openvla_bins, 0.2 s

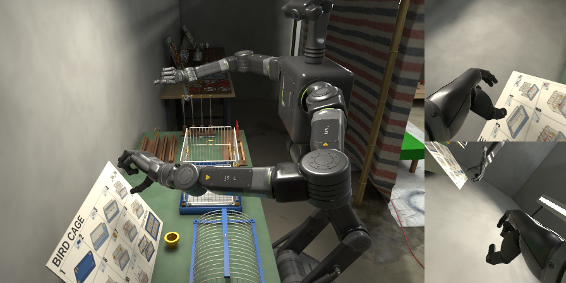R -244 -249 1299, -90 17 -39, 41 13 -90, 28, tips 16 17 106, 16 77 108, 6 43 74, -10 40 66, -22 39 59. L -234 100 864, -77 50 41, 42 87 -26, 66, tips 15 -6 124, 23 -88 125, 6 -87 125, -10 -40 66, -21 -39 60. Base. Camera 752, -2 -90 -44

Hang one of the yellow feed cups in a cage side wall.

114 112 133 115 155 124 74 128 128 128 128 128 128 128 128 128 128 128 128 128 128 128 130 144 132 143 125 103 175 128 128 128 128 128 128 128 128 128 128 128 128 128 128 128 128 128 128
